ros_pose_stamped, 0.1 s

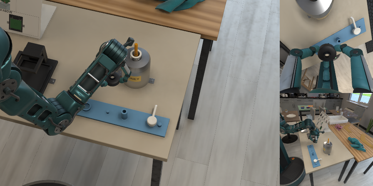R 455 144 943, 0 0 -100, -29 -96 0, 47, tips 0 -30 152, 29 17 152, -27 16 152. Base. Camera 39 -687 2275, 29 46 -84, 85 -52 1
pose: {position: {x: 0.4546, y: 0.1438, z: 0.9431}, orientation: {x: -0.989, y: 0.145, z: -0.002, w: 0.001}}
gripper: {position: 0.0468}
thumb: {thumb_x: 0.0000, thumb_y: -0.0302, thumb_z: 0.1522}
index: {index_x: 0.0290, index_y: 0.0168, index_z: 0.1523}
middle: {middle_x: -0.0273, middle_y: 0.0157, middle_z: 0.1519}
base: {forward: 0.0000, left: 0.0000, turn_left: 0.000}

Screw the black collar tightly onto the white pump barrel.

pose: {position: {x: 0.4954, y: 0.1610, z: 0.9730}, orientation: {x: -0.998, y: 0.067, z: -0.002, w: 0.001}}
gripper: {position: 0.0323}
thumb: {thumb_x: 0.0000, thumb_y: -0.0192, thumb_z: 0.1478}
index: {index_x: 0.0140, index_y: 0.0083, index_z: 0.1467}
middle: {middle_x: -0.0143, middle_y: 0.0083, middle_z: 0.1467}
